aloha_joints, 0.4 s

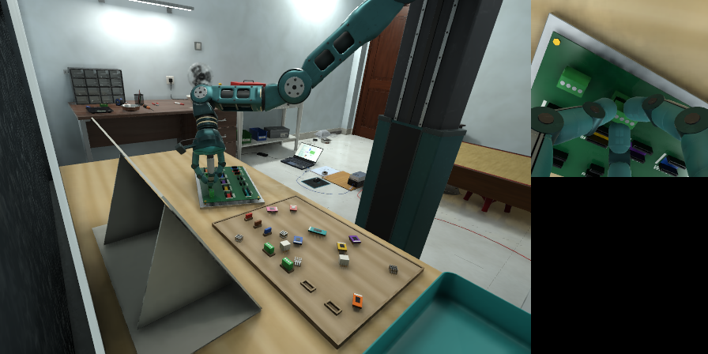R joints 30 36 50 36 -102 71, 506 -174 53, -3 -2 -100, -13 -99 2, 9, tips 0 -12 152, 11 7 152, -12 7 152. Torso joints 761. Base. Camera 681 582 400, -40 -83 -39, -91 41 7
[0.516, 0.627, 0.870, 0.623, -1.772, 1.233, 0.06, 0.000, -0.012, 0.152, 0.011, 0.007, 0.152, -0.012, 0.007, 0.152, 0.761, 0.000, 0.000, 0.000]

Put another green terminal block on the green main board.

[0.513, 0.639, 0.829, 0.613, -1.750, 1.222, 0.00, 0.000, -0.002, 0.147, -0.002, -0.001, 0.144, 0.001, -0.001, 0.144, 0.761, 0.000, 0.000, 0.000]
